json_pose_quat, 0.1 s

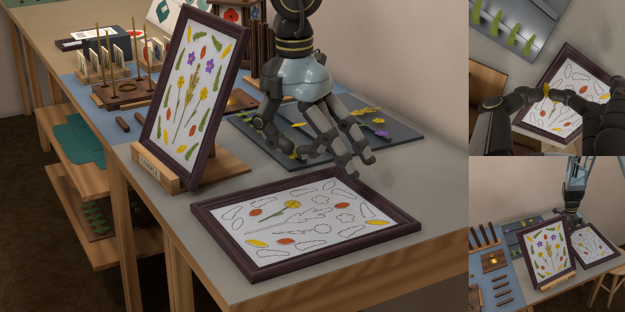R 694 -86 63, 1 -2 -100, 56 -83 2, 6, tips 0 -17 157, 30 117 163, 0 12 160, -30 118 163. Camera 252 -1013 560, 30 85 -44, 93 -36 -4
{"arm": {"position": [0.694, -0.086, 0.063], "rotation": [0.008, 0.956, 0.292, 0.000], "gripper": 0.006, "thumb": [0.000, -0.017, 0.157], "index": [0.030, 0.117, 0.163], "middle": [0.000, 0.012, 0.160], "ring": [-0.030, 0.118, 0.163]}}

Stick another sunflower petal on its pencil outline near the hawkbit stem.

{"arm": {"position": [0.654, -0.118, 0.060], "rotation": [0.008, 0.940, 0.342, 0.001], "gripper": 0.004, "thumb": [0.000, -0.016, 0.157], "middle": [0.000, 0.011, 0.159], "ring": [-0.030, 0.117, 0.163]}}
